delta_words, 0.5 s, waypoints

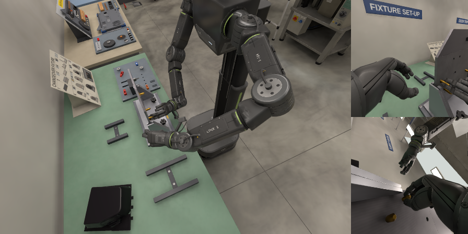R -187 658 469, -92 -3 -39, 29 -73 -62, 1, tips 12 33 104, 20 49 105, 4 46 104, -9 36 47, -18 35 43. L -164 607 349, -37 71 60, 93 33 18, 30, tips 12 -18 104, 20 -61 106, 5 -61 106, -8 -34 56, -18 -33 50. Base. Camera 1701, -9 82 57, 99 11 0

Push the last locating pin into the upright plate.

R right 4 away 2 tipaway 0 close 1t504515494i497488495m500493497r500500500l501499501 L right 1 tipaway 0 open 1t500500499r500500499l500500500 B500500500
